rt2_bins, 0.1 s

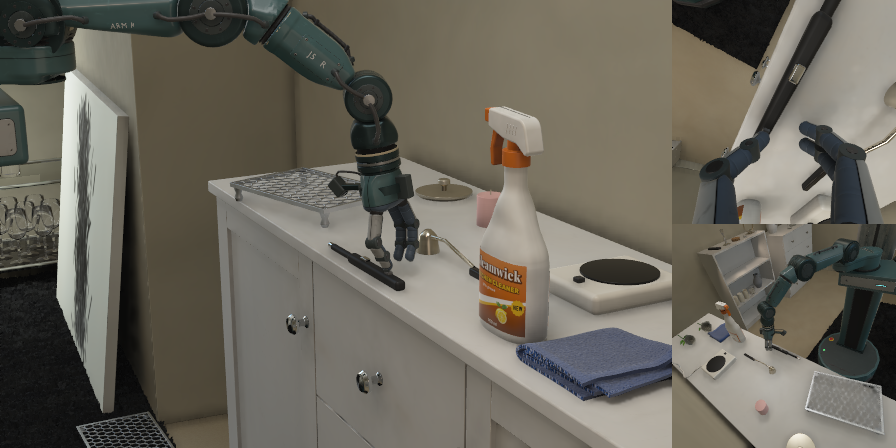R 605 -273 34, 13 -9 -99, 86 51 7, 29, tips 0 -22 121, 10 22 123, -10 22 123. Camera -80 -1583 505, 40 87 -27, 91 -42 -2

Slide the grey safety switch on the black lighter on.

0 128 129 130 128 128 128 178 128 128 128 128 128 128 128 128 128
